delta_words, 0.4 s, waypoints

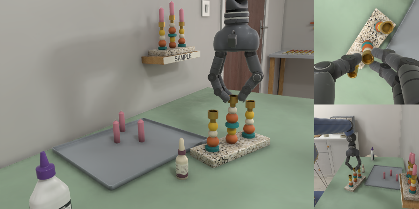R 197 178 711, 1 100 0, -90 1 43, 16, tips 0 -21 177, 15 19 178, -15 17 178. Base. Camera 343, -1 27 96, 100 4 0

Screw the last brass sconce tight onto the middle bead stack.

R left 1 up 1 ccw 10 open 6t500496500i500504500m500504500 B500500500
